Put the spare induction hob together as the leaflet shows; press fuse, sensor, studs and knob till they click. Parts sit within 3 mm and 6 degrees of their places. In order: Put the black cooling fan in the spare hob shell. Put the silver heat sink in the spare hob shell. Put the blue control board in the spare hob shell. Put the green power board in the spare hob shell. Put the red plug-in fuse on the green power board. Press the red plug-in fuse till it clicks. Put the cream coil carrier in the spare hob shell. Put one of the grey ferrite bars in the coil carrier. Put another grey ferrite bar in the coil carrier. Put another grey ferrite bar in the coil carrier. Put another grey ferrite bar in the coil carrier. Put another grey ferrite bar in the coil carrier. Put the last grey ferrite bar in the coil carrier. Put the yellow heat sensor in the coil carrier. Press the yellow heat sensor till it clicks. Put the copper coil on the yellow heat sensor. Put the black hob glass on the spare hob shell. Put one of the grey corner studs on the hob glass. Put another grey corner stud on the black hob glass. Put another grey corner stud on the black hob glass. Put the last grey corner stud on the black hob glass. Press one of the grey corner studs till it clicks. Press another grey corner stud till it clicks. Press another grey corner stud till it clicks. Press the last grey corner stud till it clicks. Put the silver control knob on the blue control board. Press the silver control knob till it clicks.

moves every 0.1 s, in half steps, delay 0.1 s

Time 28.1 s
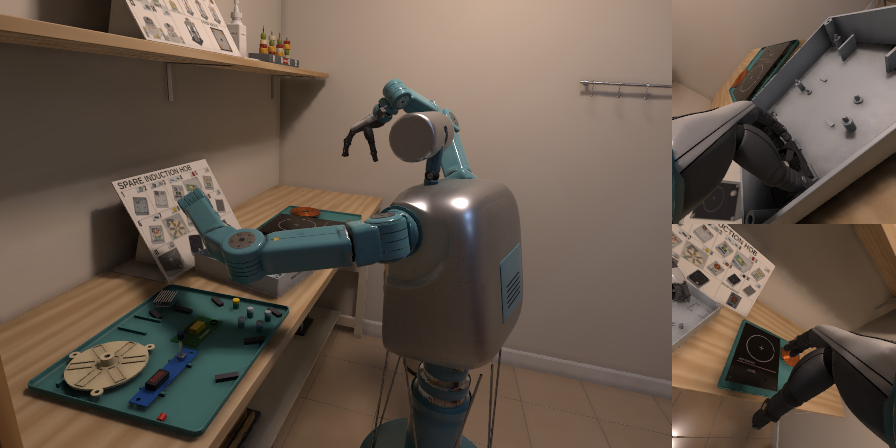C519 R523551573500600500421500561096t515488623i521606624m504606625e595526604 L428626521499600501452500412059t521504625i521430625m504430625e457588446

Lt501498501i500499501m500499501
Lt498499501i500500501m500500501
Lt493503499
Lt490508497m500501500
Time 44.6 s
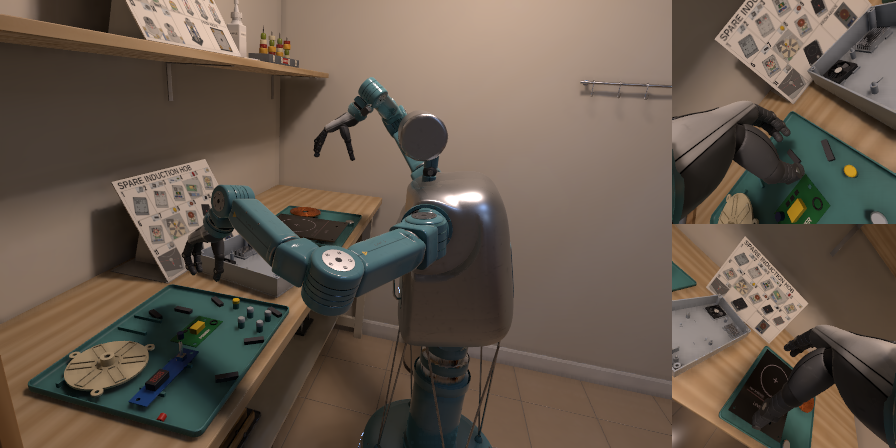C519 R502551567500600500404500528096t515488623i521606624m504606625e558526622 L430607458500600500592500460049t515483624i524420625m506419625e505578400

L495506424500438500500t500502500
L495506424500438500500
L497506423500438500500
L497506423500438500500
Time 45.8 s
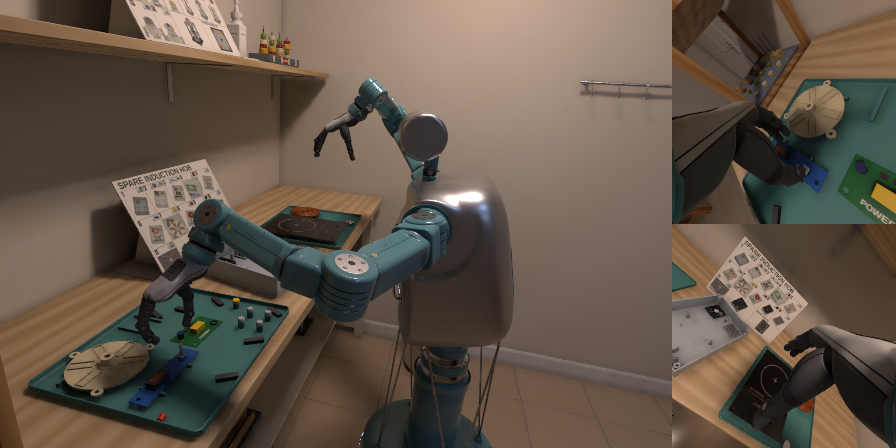C519 R502551567500600500404500528096t515488623i521606624m504606625e558526622 L427613408500600501555499584051t515486624i524420625m506420625e507578399

L498528446499456498500
L499528463497470499500
L500524479498484501500
L500516492500492500500
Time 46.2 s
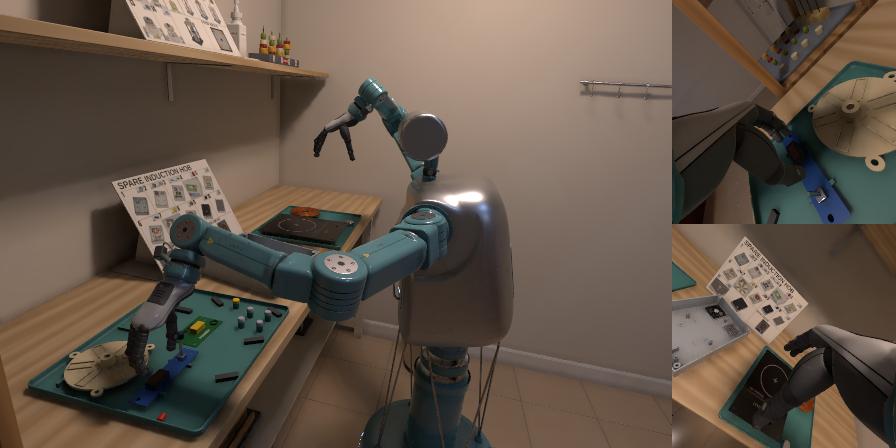C519 R502551567500600500404500528096t515488623i521606624m504606625e558526622 L427618398500600501530499595051t515486624i524420625m506420625e504579401

L499508498500498500500
L498504501
L500502500
hold
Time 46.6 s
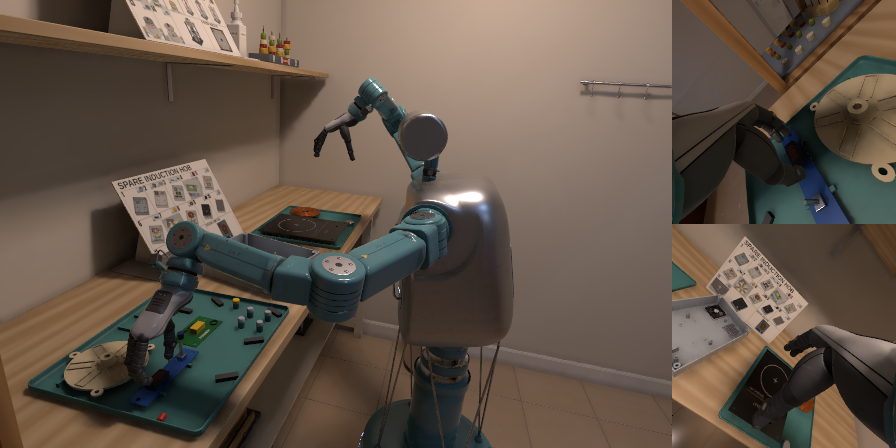C519 R502551567500600500404500528096t515488623i521606624m504606625e558526622 L427621397500600501527499596051t515486624i524420625m506420625e504580401

hold
hold
L503504495
L504508492498498501500
L502508493
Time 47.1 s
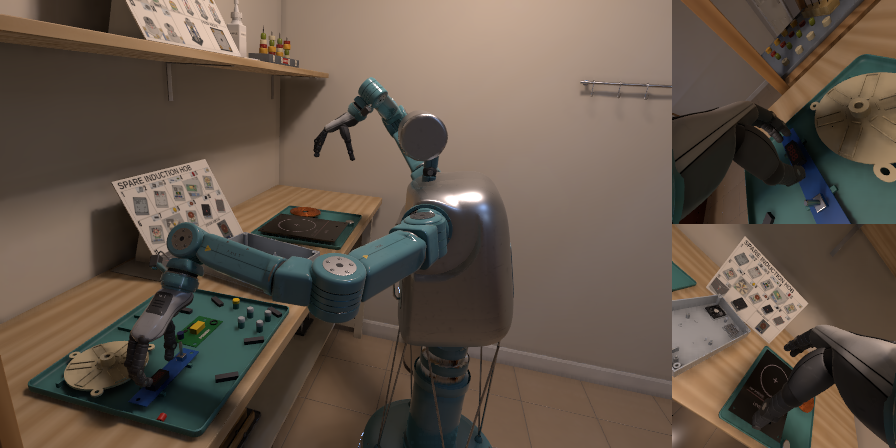C519 R502551567500600500404500528096t515488623i521606624m504606625e558526622 L427622396500600500526500597051t515486624i524420625m506420625e504580401

L501508497500500500500
L502514499
L500520500
L500516500
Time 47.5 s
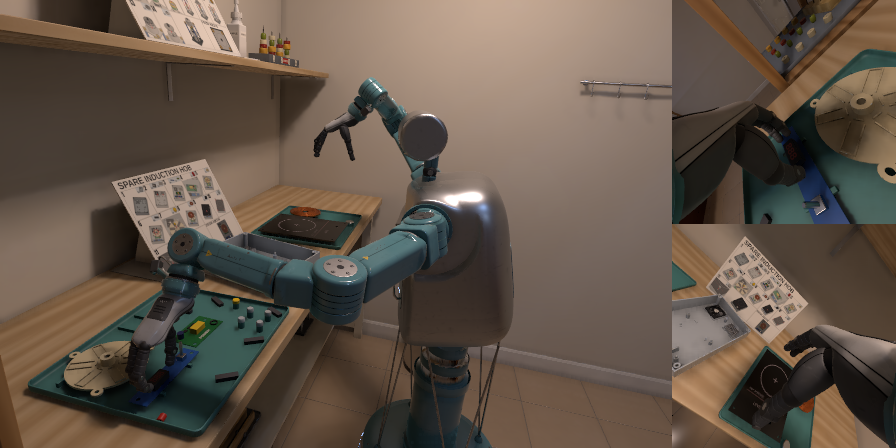C519 R502551567500600500404500528096t515488623i521606624m504606625e558526622 L427625396500600500526500597051t515486624i524420625m506420625e505581400

L500510500
L500504500
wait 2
Lt500495500i500505500m500505500
hold
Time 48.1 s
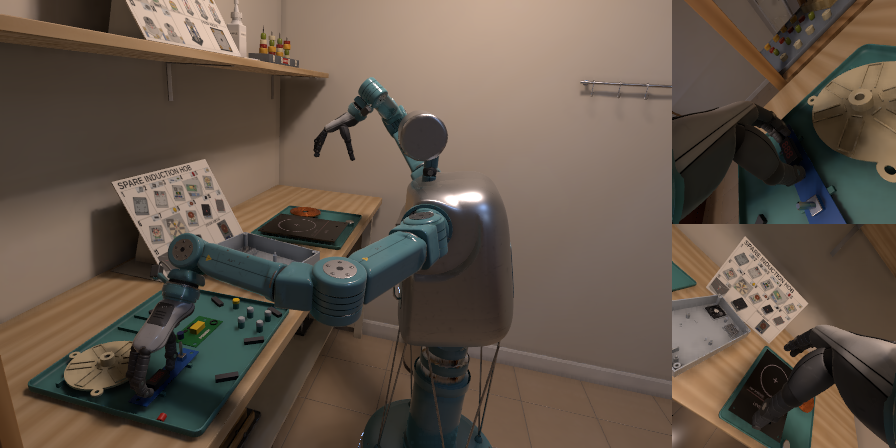C519 R502551567500600500404500528096t515488623i521606624m504606625e558526622 L427626396500600500526500597051t515486624i524420625m506420625e505581400

Lt500495500i500505500m500505500
Lt500496500i500505500m500505500
Lt500496500i500505500m500505500
Lt500496500i500505500m500505500
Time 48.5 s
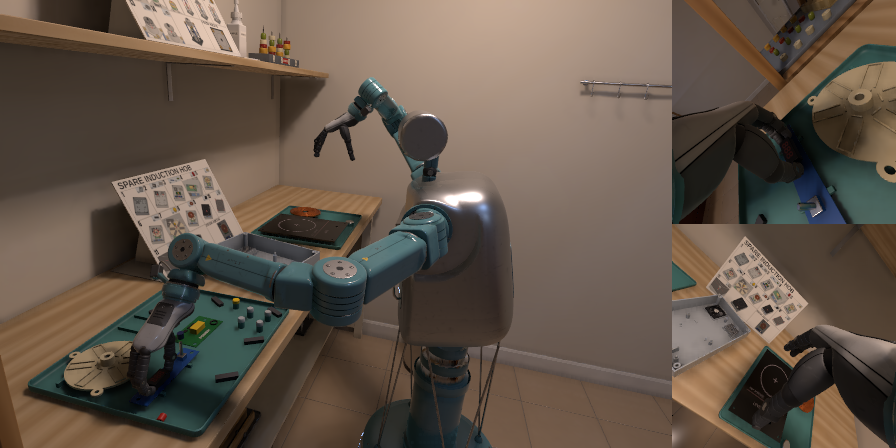C519 R502551567500600500404500528096t515488623i521606624m504606625e558526622 L427626396500600500526500597040t515481624i524426626m506426625e505581400

Lt500500499i500501500m500501500
Lt500495499i500502499m500502499
Lt501489498i499504499m500504498
Lt501485498i499506499m500506498
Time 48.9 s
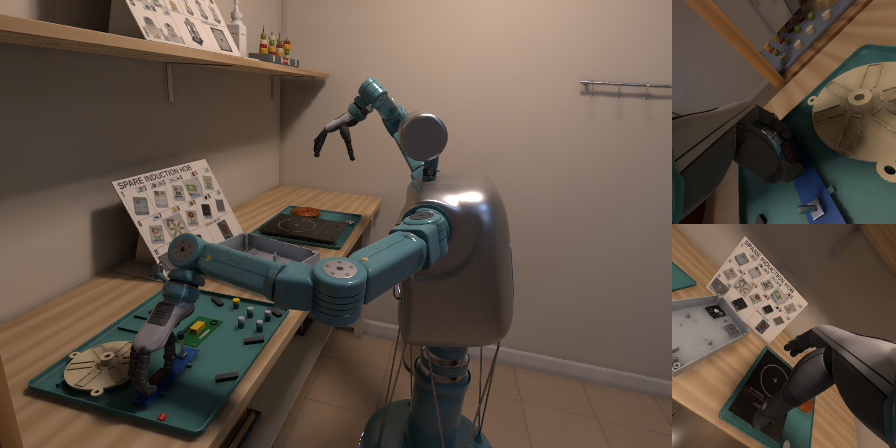C519 R502551567500600500404500528096t515488623i521606624m504606625e558526622 L427626396500600500526500597037t515481624i524429625m506429625e505581400

hold
Li500507499
Lm500507498
hold
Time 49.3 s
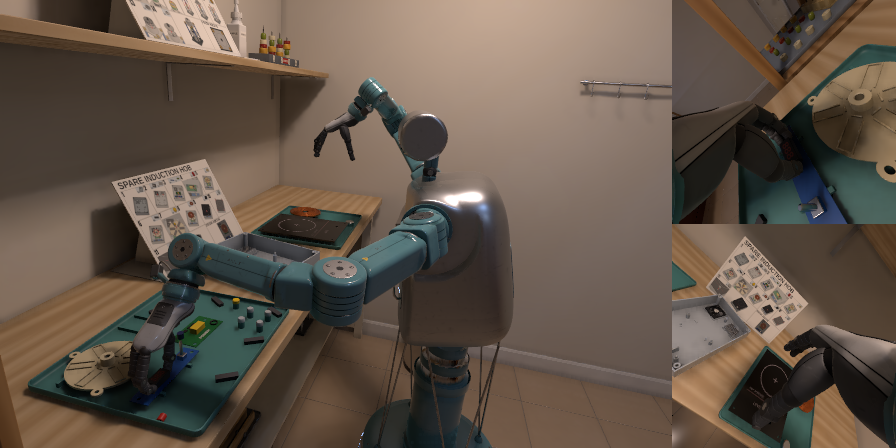C519 R502551567500600500404500528096t515488623i521606624m504606625e558526622 L427626396500600500526500597035t515479624i524429626m507429625e505581400

hold
L503482510
L509462522500502500500
L523452554500504500500
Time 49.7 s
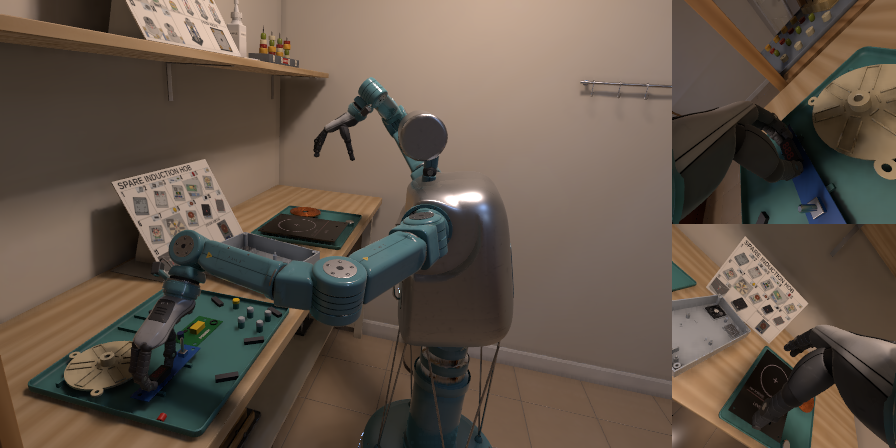C519 R502551567500600500404500528096t515488623i521606624m504606625e558526622 L428622398500600500527500596035t515479624i524429626m507429625e505581400

L535456586500504500500
L543464604500506500500e495486504
L546474614502508499500e486486510
L547482617502508499500e480472517
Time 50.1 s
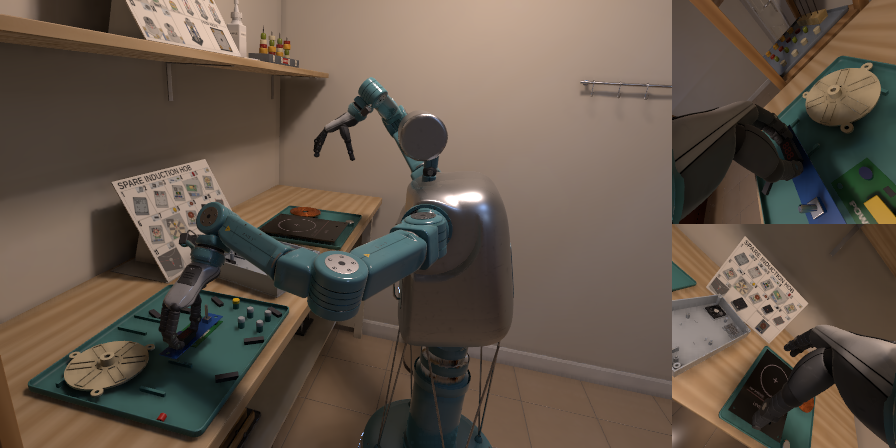C519 R502551567500600500404500528096t515488623i521606624m504606625e558526622 L437614419499600500531500595035t515479624i524429626m507429625e504578401

L547490619501508497500e474450525
L549492617499506498500e469438535
L551492616500506500500e467440542
L549494617502508499500e463446551
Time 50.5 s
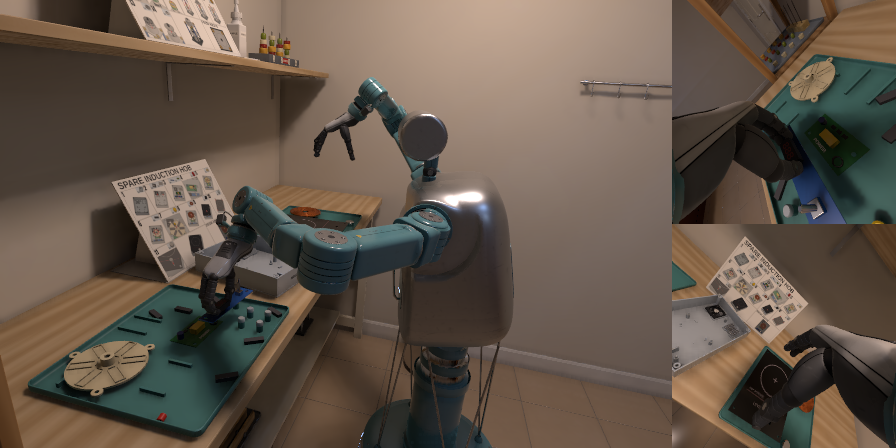C519 R502551567500600500404500528096t515488623i521606624m504606625e558526622 L446612441499600500535501593035t515479624i524429626m507429625e500570405

L547494617501508497500e459444565
Re500500500 L547494619501506497500e461438577
L549492619502506499500e468426592
L549492617502508499500e479416601
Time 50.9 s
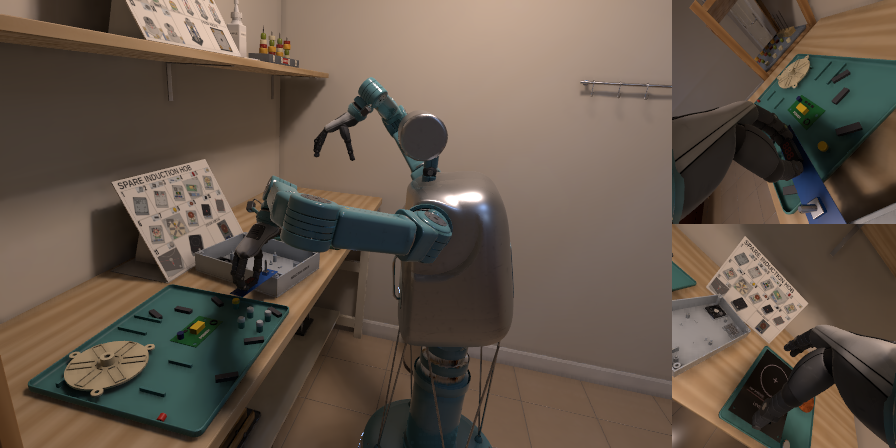C519 R502551567500600500404500528096t515488623i521606624m504606625e558526622 L456611466499600500541500591035t515479624i524429626m507429625e491558419

L548494615501508497500e491412612
L546496614501506497500e499424620
L544496608502506499500e500452609
L537500587500506500500e503470585
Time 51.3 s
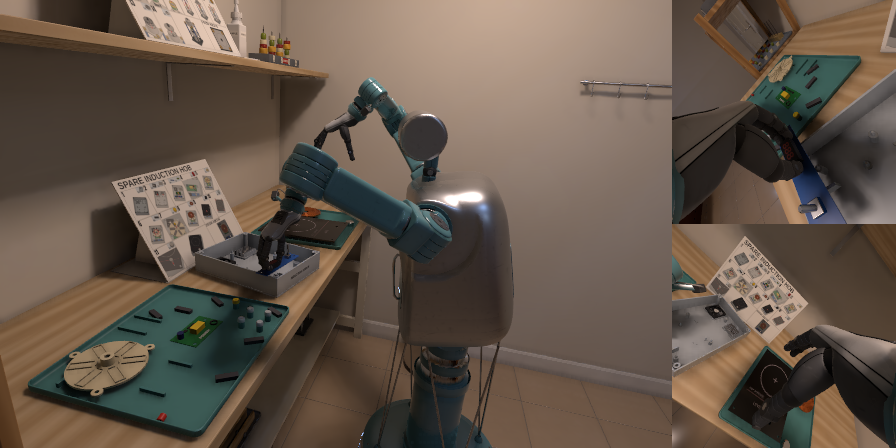C519 R502551567500600500404500528096t515488623i521606624m504606625e558526622 L468610494499600501546500589035t515479624i524429626m507429625e489538449

L525502561502504499500e508478567
L514502538502502499500e509484541
L508502519e502496520
L503502510
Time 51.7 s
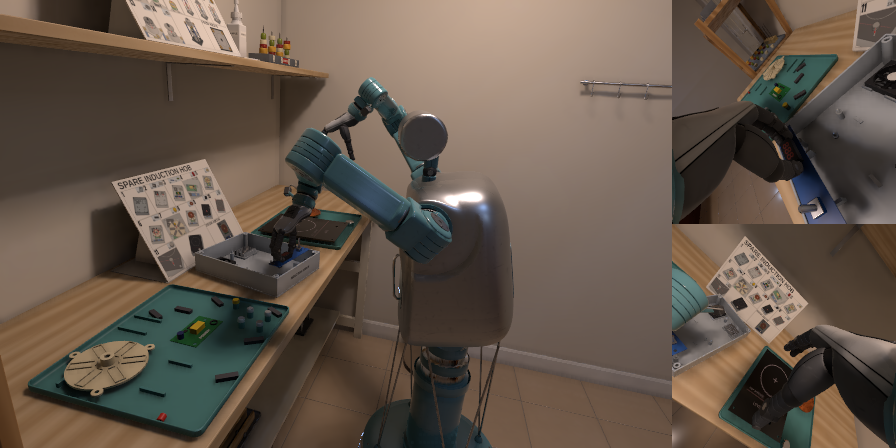C519 R502551567500600500404500528096t515488623i521606624m504606625e558526622 L472610503499600501548500588035t515479624i524429626m507429625e490535459

L501502504
hold
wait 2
L500508500
L498520501
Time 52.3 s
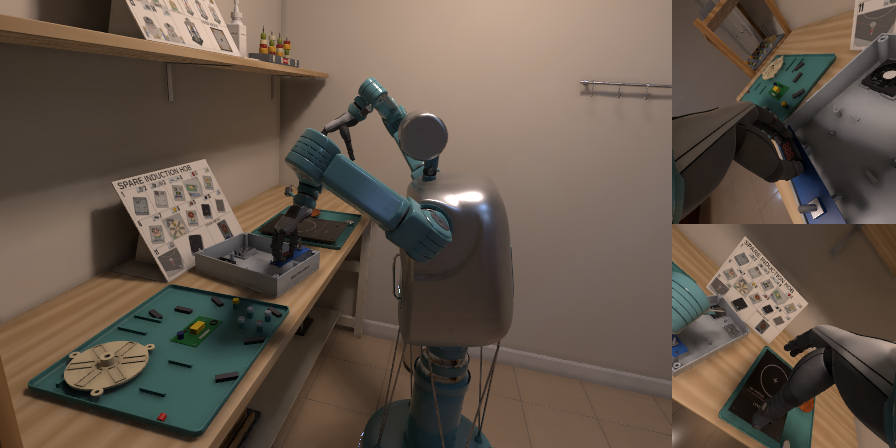C519 R502551567500600500404500528096t515488623i521606624m504606625e558526622 L472610504499600501548499588035t515479624i524429626m507429625e490536459

L498530501501500502500
L500534500
L502526499
L500516500
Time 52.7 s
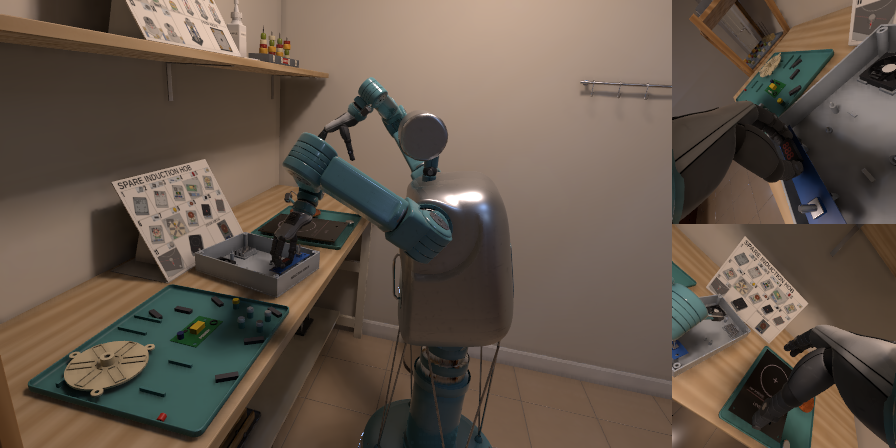C519 R502551567500600500404500528096t515488623i521606624m504606625e558526622 L472617504498600502548500588035t515479624i524429626m507429625e488539461

L500510500
L500510500
L500510500
L501510502
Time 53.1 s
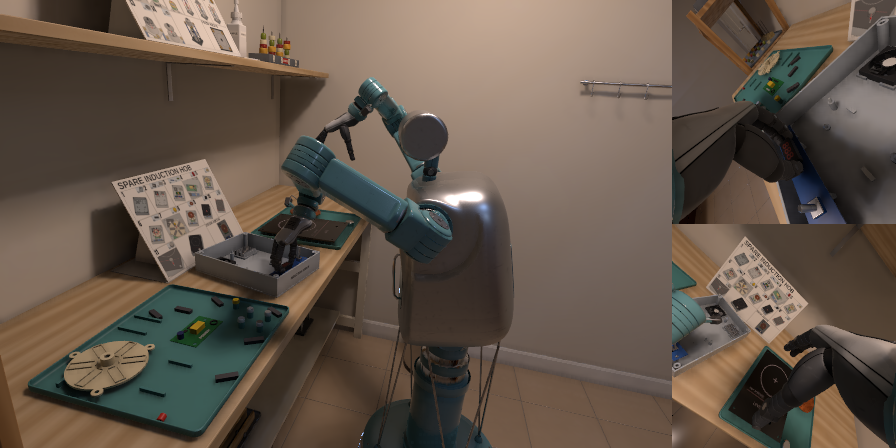C519 R502551567500600500404500528096t515488623i521606624m504606625e558526622 L472619503498600501547500588035t515479624i524429626m507429625e487539461

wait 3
Lt501493499i499504499m500503499
Lt500501500i500501500m500501500
Li500499500m500499500
Lt500502500i500498500m500499500
Lt500502500i500498500m500498500
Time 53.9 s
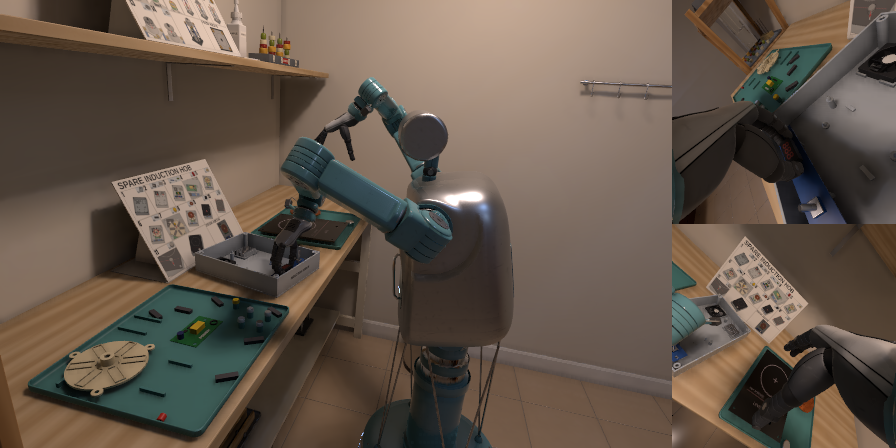C519 R502551567500600500404500528096t515488623i521606624m504606625e558526622 L472620504498600501548500588040t515481625i524426626m507427625e487540461

Lt500503500i500497500m500497500
Lt500503500i500496500m500495500
Lm500495500
Lm500495500
hold
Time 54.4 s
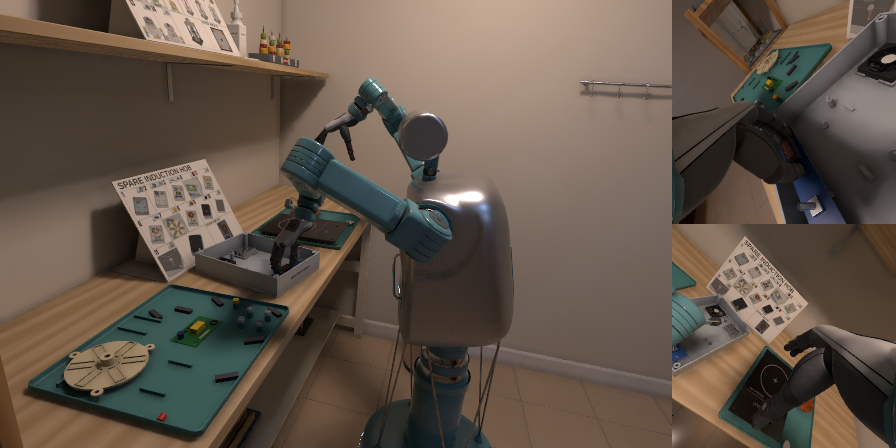C519 R502551567500600500404500528096t515488623i521606624m504606625e558526622 L472620504498600502548500588046t515484625i524423626m507422625e487540461

Lm499498500
hold
hold
L500486500m500501501
L500474500
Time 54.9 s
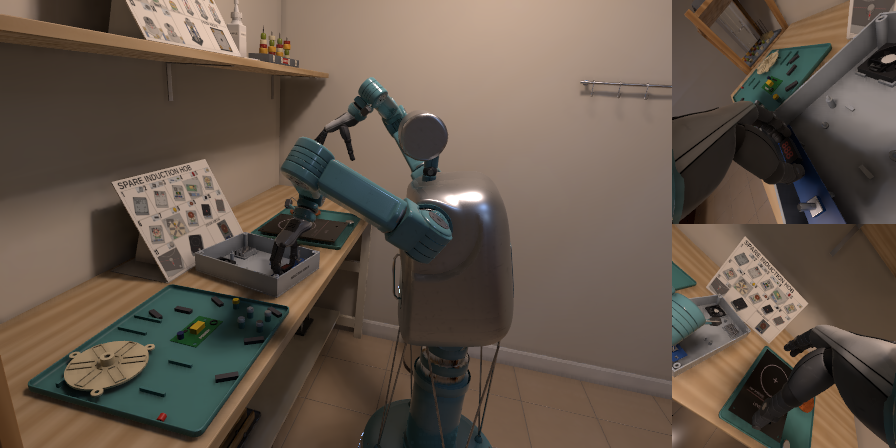C519 R502551567500600500404500528096t515488623i521606624m504606625e558526622 L472619504498600501548500588048t515484624i524422626m506420625e487540461

L500478500m500502500
hold
hold
hold
L491490484500510500500t500495500i500506500m500505500
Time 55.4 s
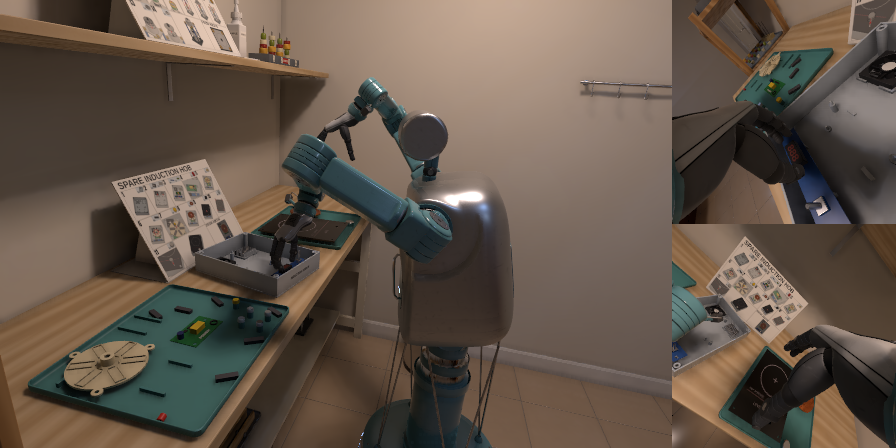C519 R502551567500600500404500528096t515488623i521606624m504606625e558526622 L472616504498600502548500588047t515484624i524422626m506422625e488538460

L479480467500520500500
L463478442499534498500t500495500i500506500m500505500e512490419
L451484423499546498500t500496500i500504500m500505500e521494391
L444490415500554500500t500500499i500502500m501500500e525512373
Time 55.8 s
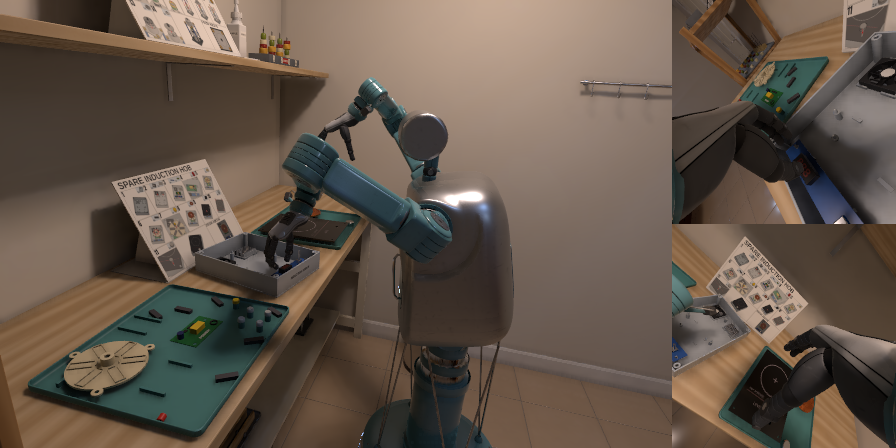C519 R502551567500600500404500528096t515488623i521606624m504606625e558526622 L467613497499600502560499580038t515480625i524428626m506427625e489537450

L443494411500556500500t500496499i499504499m500502499e528544360
L443498411498556501500t500499500i500501500m500502500e533572356
L442500409498556501500t500498500i500502500m500502500e547576368
L442500409498556501500t500494499i500503499m500503499e559578381
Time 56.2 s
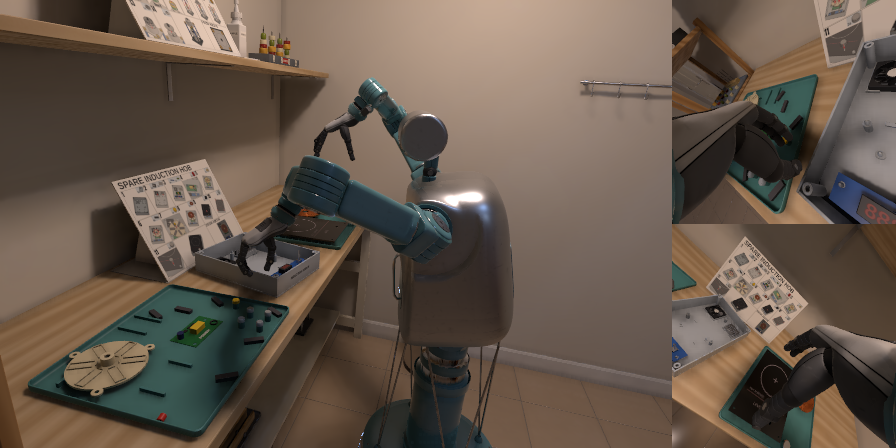C519 R502551567500600500404500528096t515488623i521606624m504606625e558526622 L453611476500600502589499545031t515477624i524431625m506430625e498549414

L442500409499556503500t500499500i500499500m500501500e565580398
L442506407498556501500i500499500e562572422
L442514409498556501500e558554442
L444522415498554501500i500499500e544544459
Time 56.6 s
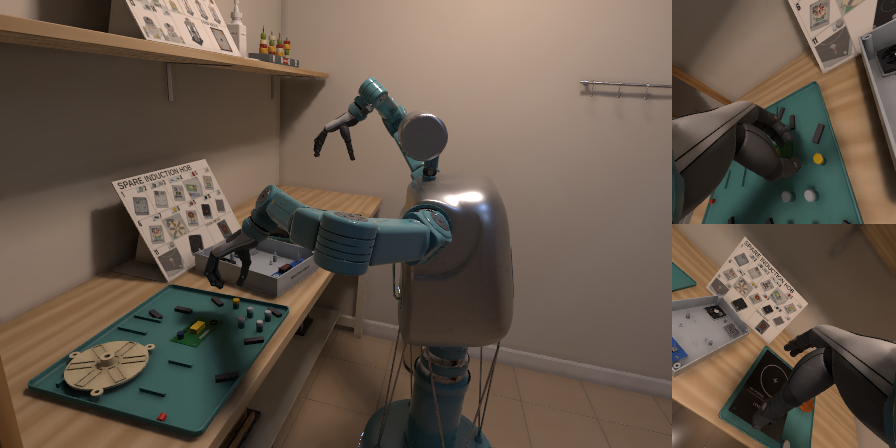C519 R502551567500600500404500528096t515488623i521606624m504606625e558526622 L441612456501600501600499505029t515475624i524431625m506431625e511564397

L451528423499550503500e529532478
L466534444499536503500e515518489
L479534465499522503500
L489528485
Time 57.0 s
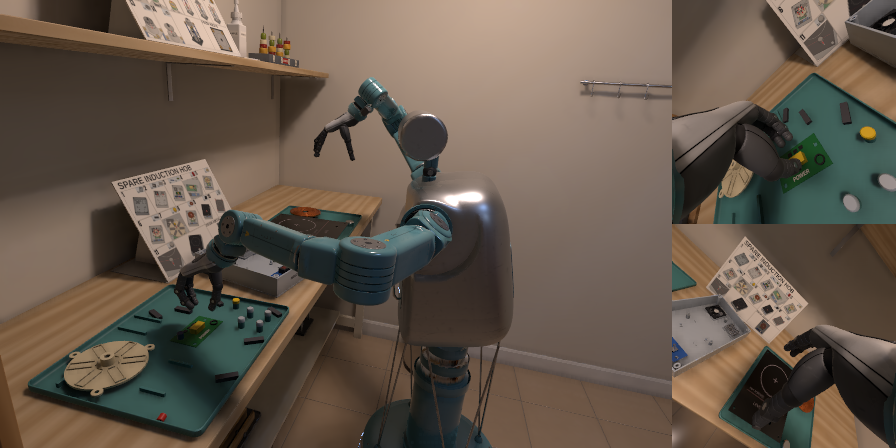C519 R502551567500600500404500528096t515488623i521606624m504606625e558526622 L432618442500600500597500474030t515475624i524431625m506431625e515569393

L496518495500504500500
L500508500
L501506502
hold
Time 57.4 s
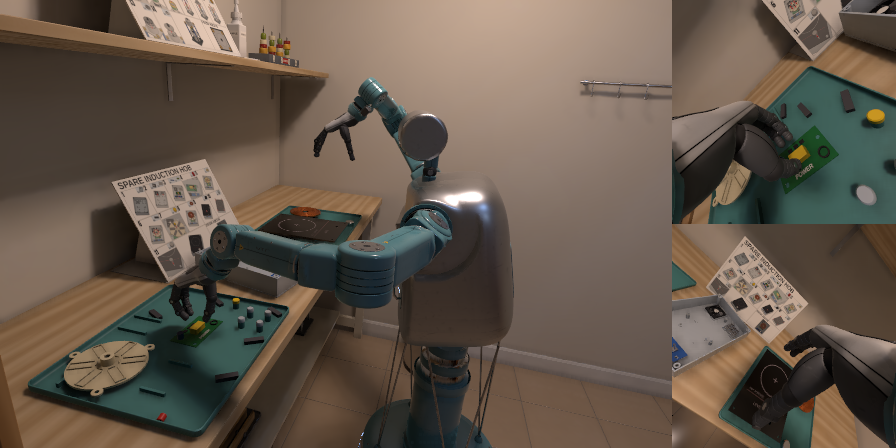C519 R502551567500600500404500528096t515488623i521606624m504606625e558526622 L431622440500600500596500471030t515475624i524431625m506431625e515569393

L500500500
hold
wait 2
L500504500
L499510498
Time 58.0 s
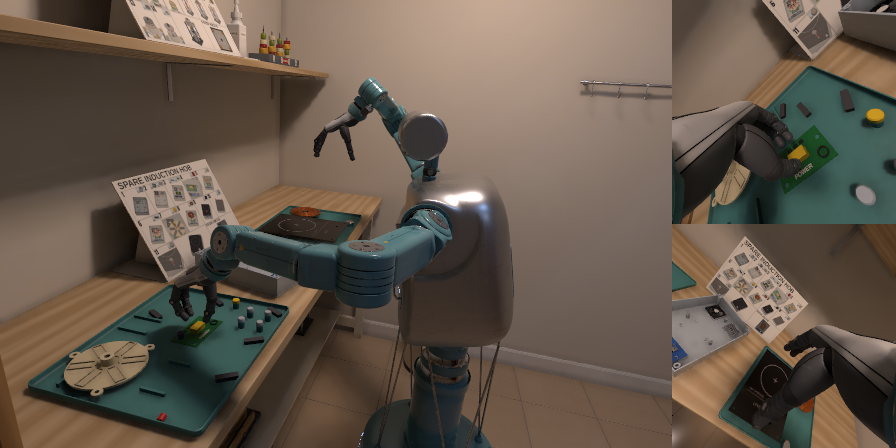C519 R502551567500600500404500528096t515488623i521606624m504606625e558526622 L431622440500600500596500471030t515475624i524431625m506431625e515569393

L499512498
L497510499
L498514501
L500520500
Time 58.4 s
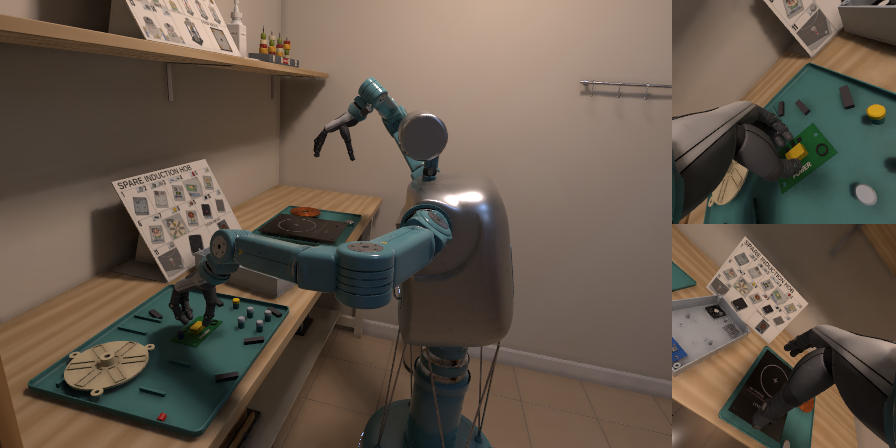C519 R502551567500600500404500528096t515488623i521606624m504606625e558526622 L430625440500600500596500471030t515475624i524431625m506431625e514570394

L502518499
L500510500
hold
hold
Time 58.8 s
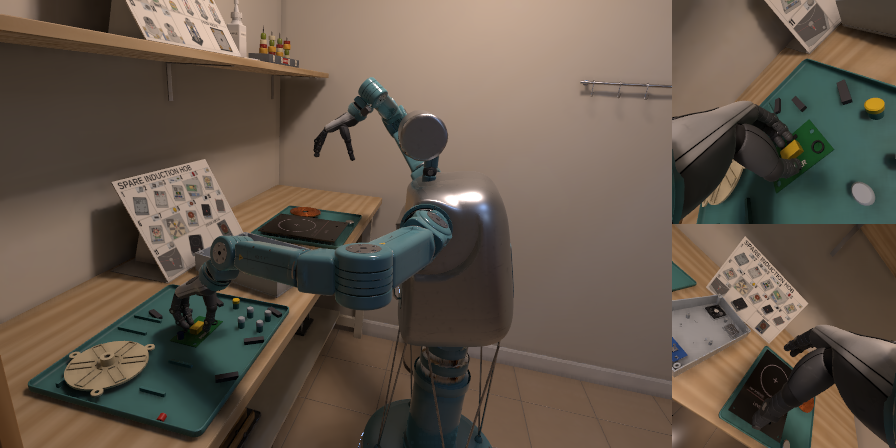C519 R502551567500600500404500528096t515488623i521606624m504606625e558526622 L430627440500600500596500471030t515475624i524431625m506431625e514570394

hold
Lt500496500i500504500m500504500
hold
Li500505500m500504500
Lt500497500i500505500m500504500
Lt500497500i500505500m500504500
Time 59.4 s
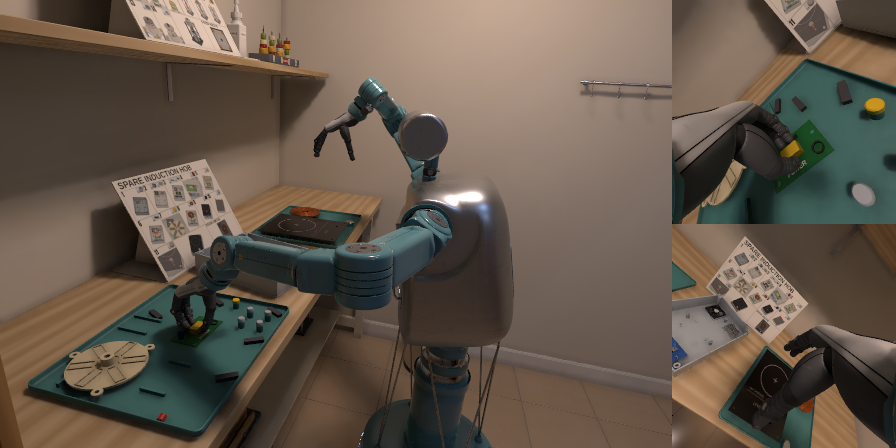C519 R502551567500600500404500528096t515488623i521606624m504606625e558526622 L430627440500600500596500471022t515472624i524435625m506435625e514570394

Lt500497500i500505500m500504500
Lt500497500i500505500m500504500
Lt500501500i499500500m500505500
Lt500498500i499501500m500501500
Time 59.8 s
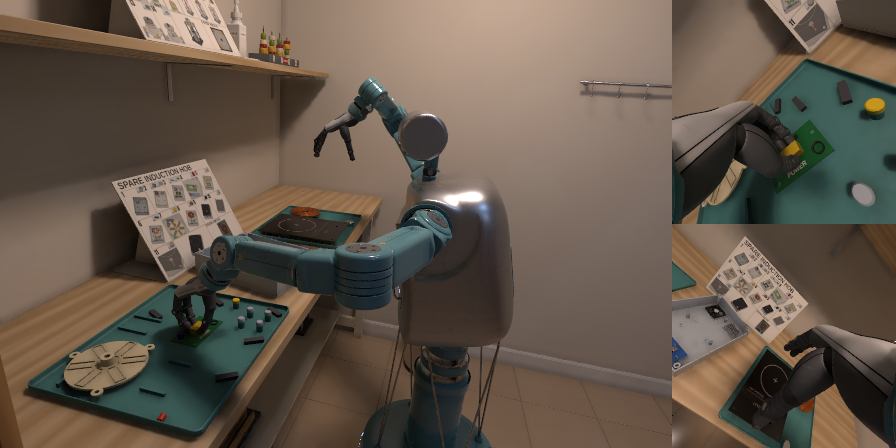C519 R502551567500600500404500528096t515488623i521606624m504606625e558526622 L430627440500600500596500471016t515470624i524440626m506440625e514570394

Lt500492498i499503499m500502499
Lt501486496i499506498m500503498
Lm500504498
Lt501487496i499507497m500506497
hold
